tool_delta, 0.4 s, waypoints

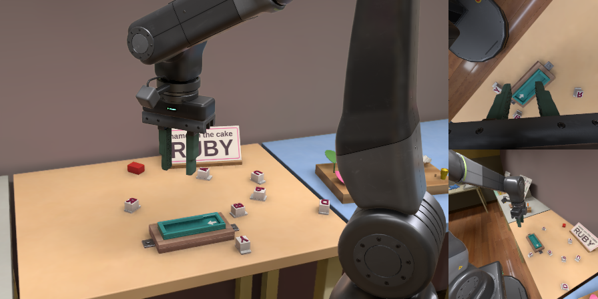R -66 389 820, 0 100 0, -93 0 37, 35. Base. Camera 587, 1 40 92, 100 -3 0

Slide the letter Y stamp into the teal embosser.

R457446564500500552500 B500500500
